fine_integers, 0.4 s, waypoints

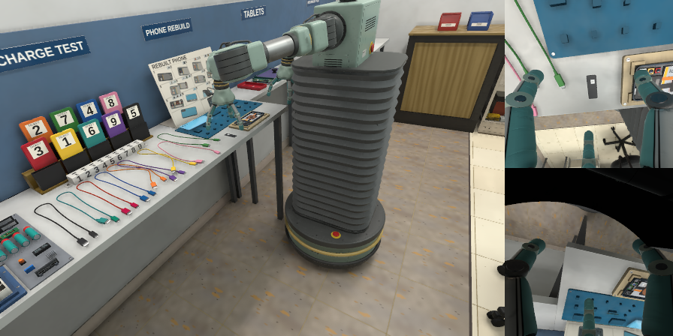R 294 11 867, 11 3 -99, 25 97 6, 140, tips 0 -78 146, 68 39 146, -67 39 146. L 370 384 861, 0 0 -100, 40 -92 0, 142, tips 0 81 147, 70 -40 147, -70 -40 147. Base. Camera -328 1200 1310, 49 -68 -54, -84 -54 -8
29433,1132,86658,3935,30105,693,14028,0,-7805,14640,6770,3936,14643,-6749,3923,14639,37047,38409,86074,30746,6330,35,14210,0,8089,14686,6981,-4046,14712,-6952,-4046,14736,0,0,0

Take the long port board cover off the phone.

29343,1199,86545,3258,30105,605,14018,0,-7818,14614,6725,3946,14627,-6720,3943,14623,37153,38398,86016,30682,6595,17,13058,0,6677,14651,6166,-3596,14670,-6148,-3599,14679,2,-1,0
